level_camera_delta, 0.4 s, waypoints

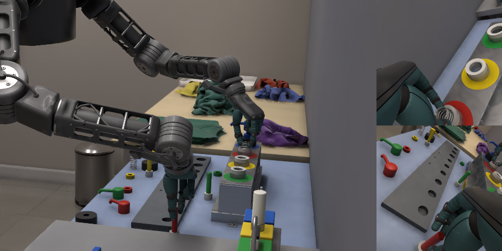R -11 488 1217, 0 100 0, 19 0 98, 23, tips 15 28 125, 23 66 126, 6 66 125, -10 40 66. L 181 417 1576, 0 100 0, -75 0 66, 9, tips 16 -29 124, 16 -61 126, 7 -45 63, -10 -43 56. Base. Camera 559, 1 23 97, 100 -4 0

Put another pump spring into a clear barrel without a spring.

R501500500499499499481t500509500i500488500m500491500r500500501 L499496500500502500514t500511500i500488500m500500502r500501502 B500500500
